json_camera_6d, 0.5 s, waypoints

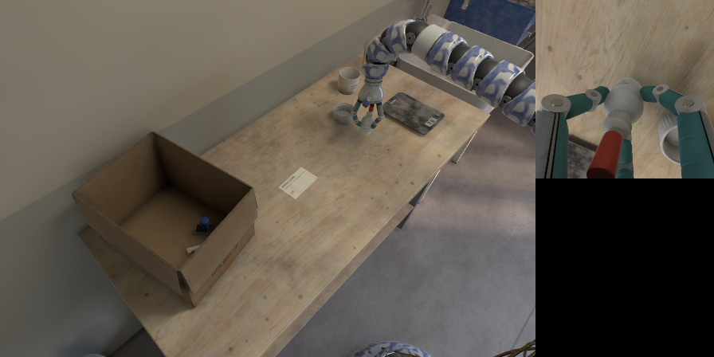R 368 -209 1307, 4 79 62, -57 -49 66, 39, tips 0 -29 146, 25 14 146, -21 12 146. Camera 1871, 1 -63 -78
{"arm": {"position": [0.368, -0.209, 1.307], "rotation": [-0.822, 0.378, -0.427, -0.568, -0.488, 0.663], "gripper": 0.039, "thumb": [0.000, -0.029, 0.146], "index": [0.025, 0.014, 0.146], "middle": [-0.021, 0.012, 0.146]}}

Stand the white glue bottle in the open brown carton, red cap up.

{"arm": {"position": [0.197, -0.207, 1.242], "rotation": [-0.891, 0.155, -0.426, -0.438, -0.535, 0.722], "gripper": 0.024, "thumb": [0.000, -0.017, 0.142], "index": [0.010, 0.006, 0.140], "middle": [-0.007, 0.004, 0.139]}}
